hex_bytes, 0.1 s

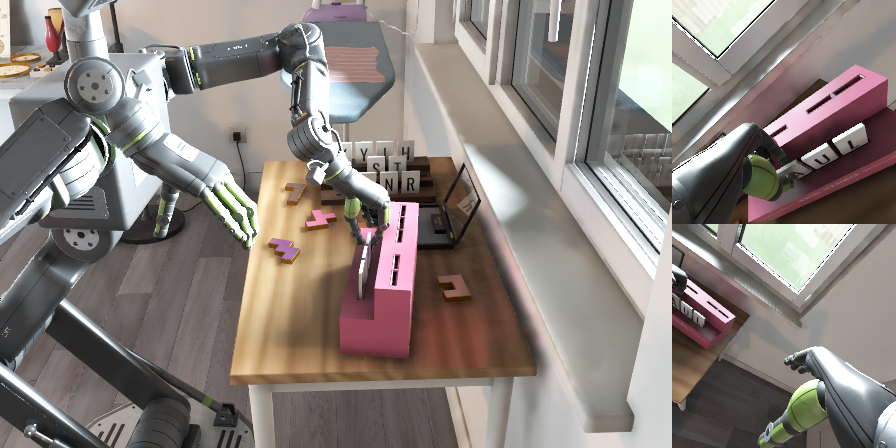R -177 447 807, 0 100 0, 100 0 -10, 96, tips 15 -12 123, 21 106 124, 4 106 125, -13 107 122, -28 104 102. L 48 679 1184, 1 100 0, -100 1 8, 4, tips 15 -33 125, 16 -59 125, 6 -44 74, -9 -40 66, -21 -39 59. Base. Camera 812, -1 48 88, 100 2 0

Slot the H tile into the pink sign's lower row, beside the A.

800800800800800800000800800800800800800800800800800800800800800800800800800800800800F45800800800800800800800800800800800800800800800800800800
